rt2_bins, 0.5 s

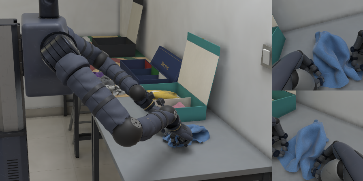R 542 -78 813, -9 40 -91, 99 13 -4, 0, tips 17 39 123, 17 54 123, 7 45 63, -11 43 56, -22 42 51. L 535 27 812, 6 -42 -91, -99 -15 0, 0, tips 18 -40 123, 17 -54 123, 7 -45 63, -10 -43 56, -22 -42 51. Base. Camera -38 -1567 1556, 25 92 -31, 97 -25 2

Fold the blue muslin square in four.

0 128 127 137 128 128 128 255 128 129 128 128 128 128 128 128 128 128 128 128 128 128 128 127 129 137 128 128 128 255 128 129 129 128 126 129 128 128 128 128 128 128 128 128 128 128 128 128
